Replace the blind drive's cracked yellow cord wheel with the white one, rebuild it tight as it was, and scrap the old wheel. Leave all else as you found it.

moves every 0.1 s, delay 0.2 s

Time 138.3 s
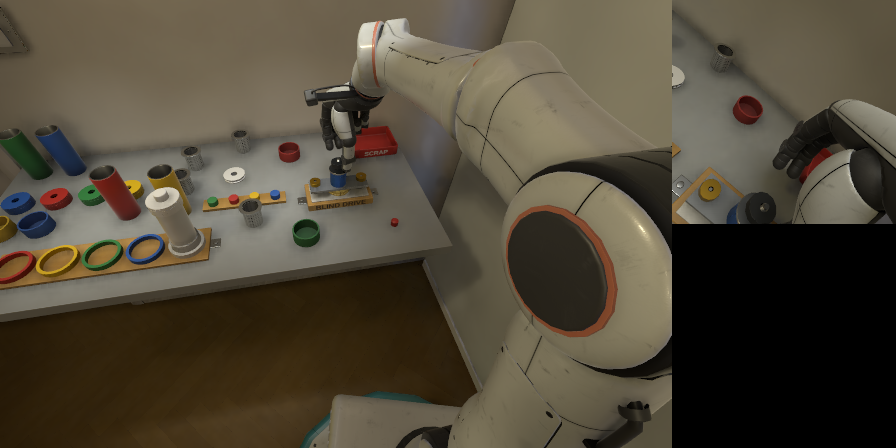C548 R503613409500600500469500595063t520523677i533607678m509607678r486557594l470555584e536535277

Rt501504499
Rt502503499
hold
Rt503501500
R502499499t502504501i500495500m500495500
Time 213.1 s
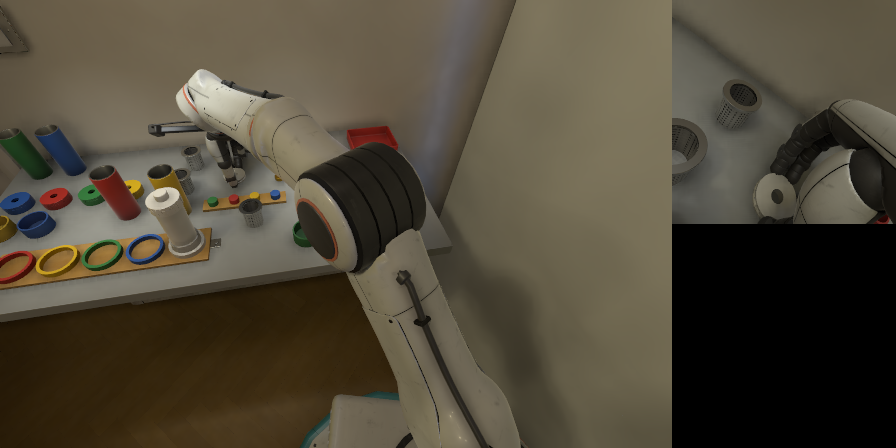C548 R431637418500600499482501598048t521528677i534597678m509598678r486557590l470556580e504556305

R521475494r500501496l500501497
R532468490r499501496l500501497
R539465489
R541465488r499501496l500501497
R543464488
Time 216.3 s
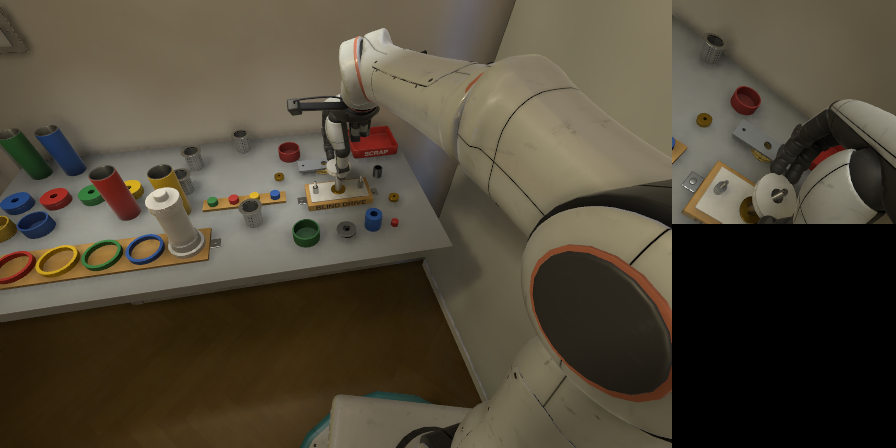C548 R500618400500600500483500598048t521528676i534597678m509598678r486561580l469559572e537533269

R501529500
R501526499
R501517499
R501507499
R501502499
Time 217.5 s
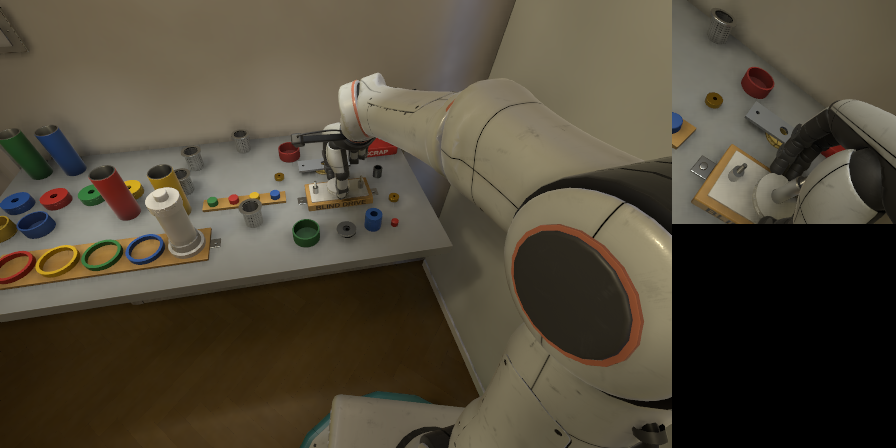C548 R500630400500600500483500598050t521527677i534597678m509599678r486561580l469559572e536534272

R501498499t500498500i500503500m500503500
R501490499t500493500i500511500m500509500r500497504l501498503
R501480500t501495500r500496505l501496505
R501467502t501499500r500498509l501498507
R500459504i500501500r500499506l500499505
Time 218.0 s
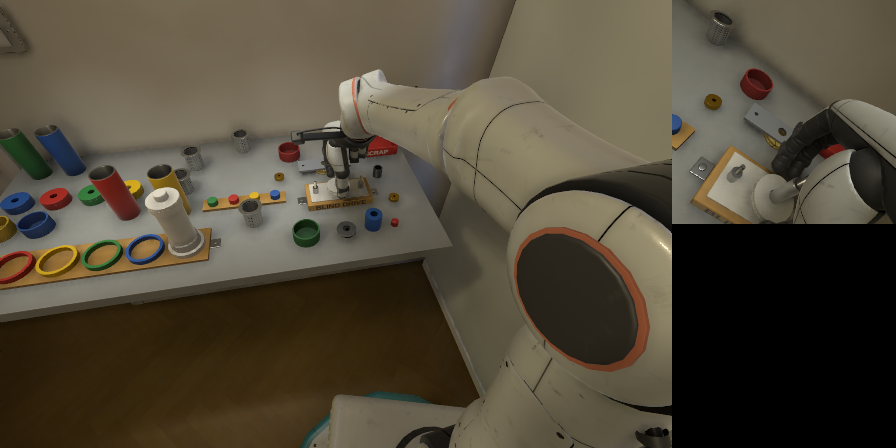C548 R500626400500600500483500599066t521521677i534608678m509608678r486558583l469557575e536534271

R500455510t500502500l501500503
R500457517r500500503l501500502
R499466526r500500503l501500502
R499478534r500500503l500500503
R499495537r500500503
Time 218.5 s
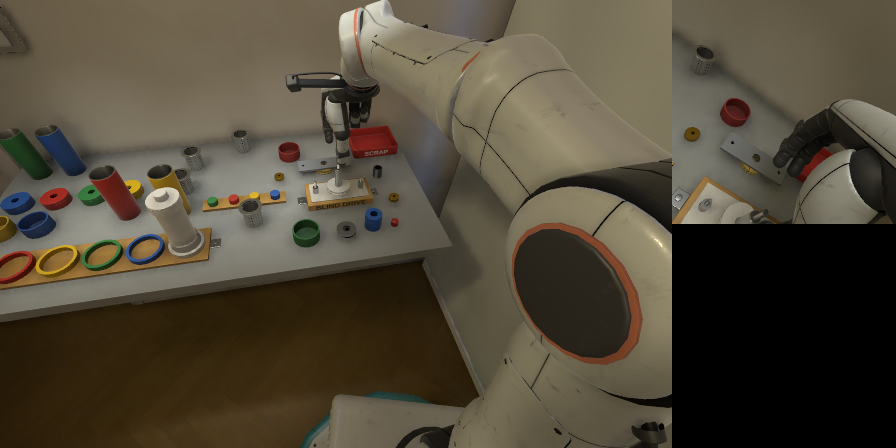C548 R499604408500600500483500599065t521523677i534609678m509610678r486557591l470556582e536535276

R499508537l500500502
R499522531
R499533526
R499542518
R500543510
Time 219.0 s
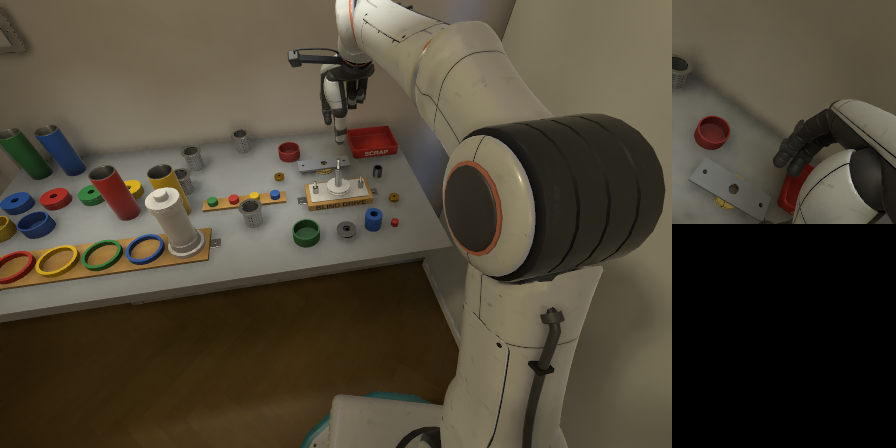C548 R499611426501600498483502598065t521523677i534609678m509610678r486557594l469556584e532541293

R501538504
R501528501
R500516499
hold
hold
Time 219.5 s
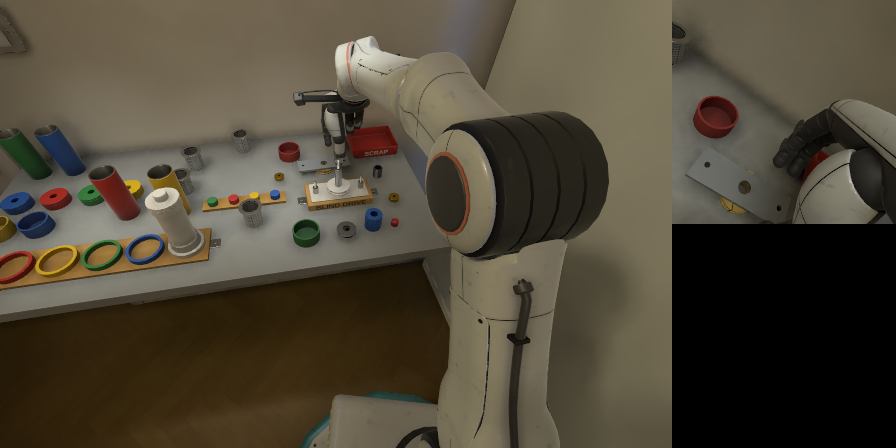C548 R498629429500600499483501598065t521523677i534609678m509610678r486557594l469556584e531543298

hold
R501508499501499500500t500503500i500497500m500498500
R502516500501498500500t500505500i500494500m500495500
R502519500t500505500
R501513500t500504500i500494500m500495500
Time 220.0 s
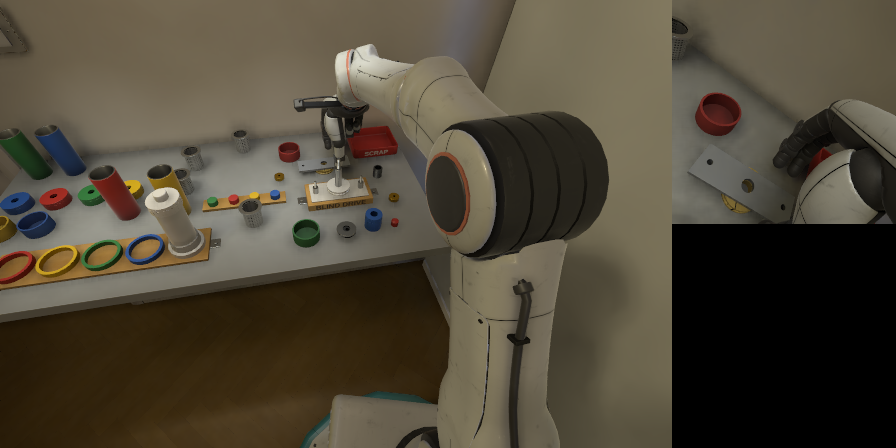C548 R499633429500600500481500598058t522526677i534605678m509606678r486557594l469556584e531543298

R500507499t500504500i500494500m500495500
R500501499500500501500t500504500i500494500m500495500
Rt500504500i500494500m500495500
Rt500504500i500494500m500495500
Rt500504500i500494500m500495500
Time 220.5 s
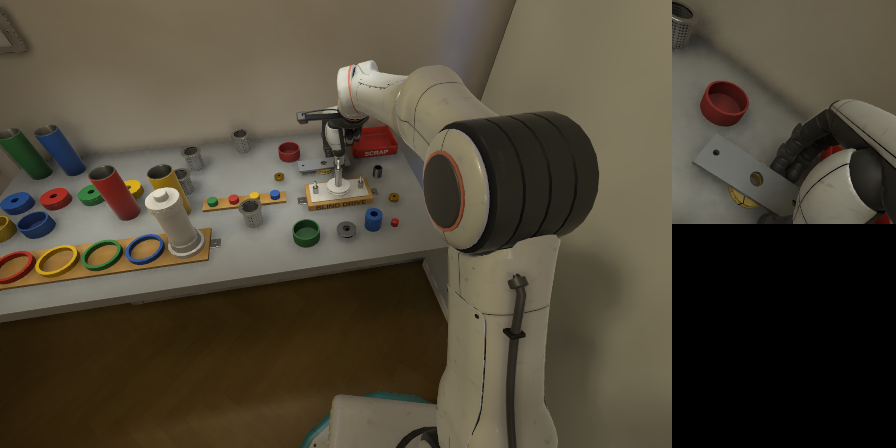C548 R498636429500600500481500598044t522532677i534596678m509598678r486557594l469556584e531544299

Rt500499500i500499499m500495500
Rm500495500
Rt500507499i499495499m500499500
Rt501518496i499490498m499496498r500500496l501500497
Rt502527493i498487497m499492496l501501496
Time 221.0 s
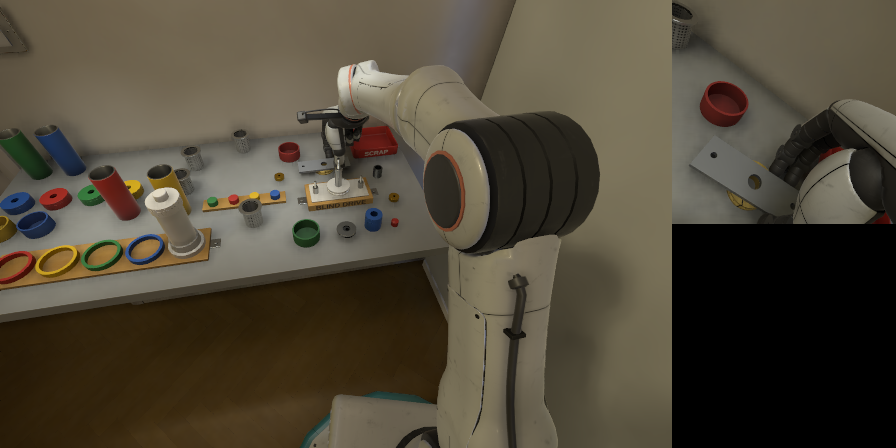C548 R499636429500600500481500598041t521532677i534593678m509594678r486557594l469556584e531544299

Rt503527493i498486496m499490495r500500496
Rm500489496r500500496l501501496
Rr500500496
R501498499r499500496l501501497
R501494498r499501496l500501497
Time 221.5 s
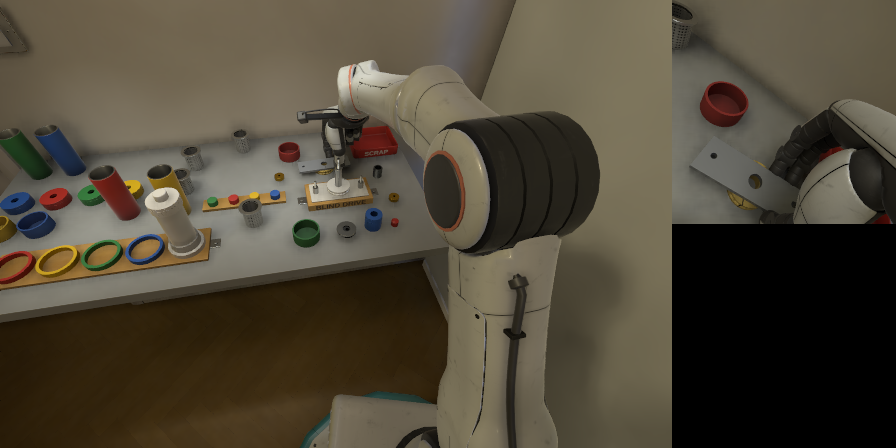C548 R499636429500600500481500598038t521534676i534593678m509594677r486557587l470557578e531544299

R502488497
R503480493i498485496r500501496l500501497
R505474488
R507469481500501500500r500501497l500501497
R508466476
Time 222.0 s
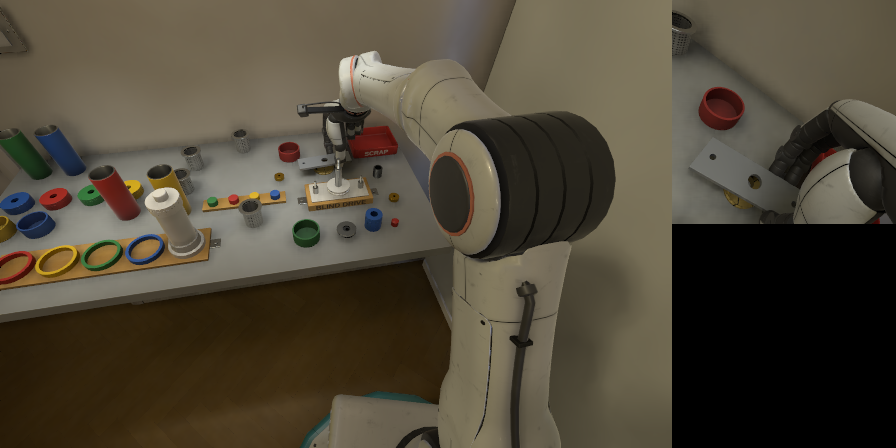C548 R500627426500600501481499598038t521534676i534593678m509594677r486558581l469559574e532542295

R509463472r499502498
R510464472499501500500
R510466471
R511468471499501500500
R510474472
